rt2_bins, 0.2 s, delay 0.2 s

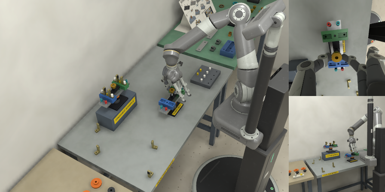R 472 118 164, 0 -2 -100, -100 -4 0, 27, tips 0 -27 175, 30 103 173, 0 24 178, -30 109 170. Base. Camera -455 1213 1494, 53 -49 -69, -72 -69 -6

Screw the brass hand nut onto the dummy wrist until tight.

0 128 128 125 128 128 128 234 128 128 128 128 128 128 128 128 128 128 128 128 128 128 128
